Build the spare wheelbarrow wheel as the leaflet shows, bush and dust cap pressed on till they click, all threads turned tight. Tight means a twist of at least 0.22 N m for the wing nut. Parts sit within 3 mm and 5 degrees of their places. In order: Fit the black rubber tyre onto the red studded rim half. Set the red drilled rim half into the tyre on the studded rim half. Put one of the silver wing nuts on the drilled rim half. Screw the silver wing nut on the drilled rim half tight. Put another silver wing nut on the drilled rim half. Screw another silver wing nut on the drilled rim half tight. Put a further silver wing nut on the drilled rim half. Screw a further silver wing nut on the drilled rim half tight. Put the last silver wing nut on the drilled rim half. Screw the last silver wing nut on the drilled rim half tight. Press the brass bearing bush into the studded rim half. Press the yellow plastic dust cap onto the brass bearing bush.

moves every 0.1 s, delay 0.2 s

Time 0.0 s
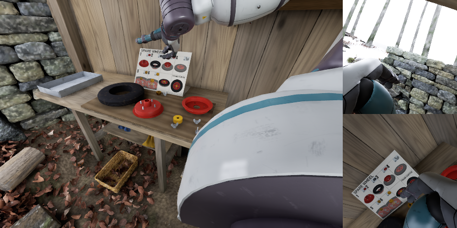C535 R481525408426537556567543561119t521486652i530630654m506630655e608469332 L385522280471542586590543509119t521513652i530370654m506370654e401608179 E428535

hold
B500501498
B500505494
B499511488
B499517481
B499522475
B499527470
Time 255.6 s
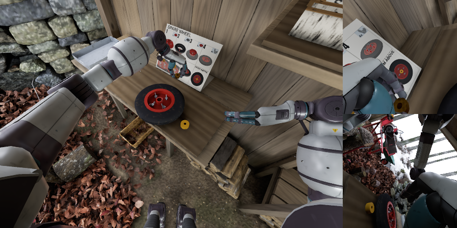C556 R573620327454569556411470465119t521486652i530628654m506630654e614641215 L509642420500600500403500475025t522465653i534420655m508419654e408590332 E505556

L477498459500473499500
L474500455500470499500
L473501453500469499500
L474503453499469499500
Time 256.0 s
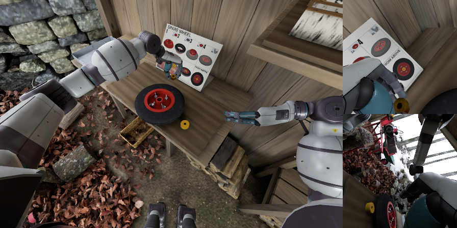C556 R573620327454569556411470465119t521486652i530628654m506630654e614641215 L501638406500600500417500444025t522465653i534420655m508419654e387592321 E505556

L475504455499470500500
L477506458499471500500
L481510466499477500500
L486514475499484500500
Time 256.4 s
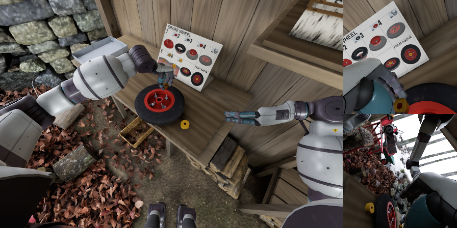C556 R573620327454569556411470465119t521486652i530628654m506630654e614641215 L491638389500600501444501417025t522465653i534420655m508419654e376596310 E505556

L492513487499491501500e496505492
L497511494499496501500
Lt501474492
hold
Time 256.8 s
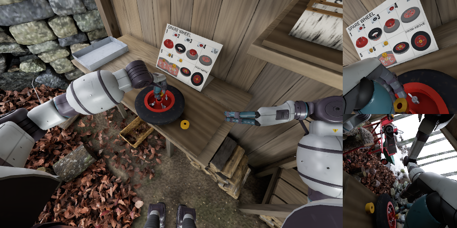C556 R573620327455569556411470465119t521486652i530628654m506630654e615641215 L484643378501600500467501406025t522465653i534420655m508420654e371600302 E505556

hold
hold
L499501499
L498500498
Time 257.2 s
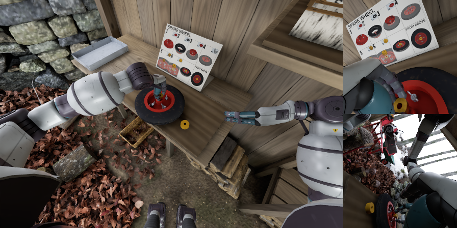C556 R573620327455569556411470465119t521486652i530628654m506630654e614641215 L484644378500600500468500405025t522465653i534420655m508419654e371601302 E505556

L497500497
L497500497
L498503498
L499504499
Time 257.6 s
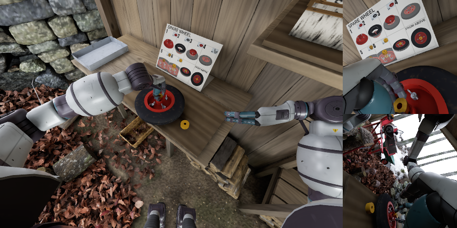C556 R573620327455569556411470465119t521486652i530628654m506630654e614641215 L483644377500600500468500405025t522465653i534420655m508419654e371600302 E505556

L500505500
L500506500
L500507500
L500506500
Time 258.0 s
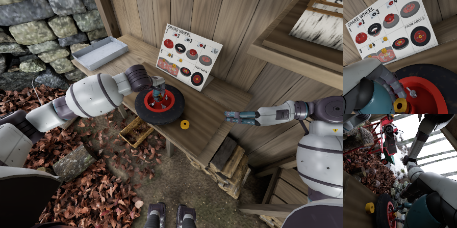C556 R573620327455569556411470465119t521486652i530628654m506630654e614641215 L483646376500600500468500405025t522465653i534420655m508419654e370601301 E505556

L500505500
hold
hold
L500501500t501480495i498511497m500510497
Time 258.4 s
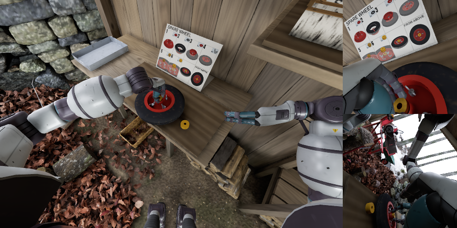C556 R573620327455569556411470465119t521486652i530628654m506630654e614641215 L483648377500600500468500405025t521465653i534420655m508420654e370602300 E505556

L500501501t500493499i499504499m500503499
Lt500500499i500499500m500499500
L500499501t500500499
L500496501i500499500m500498500
L500491501t500499500i500499500m500499500
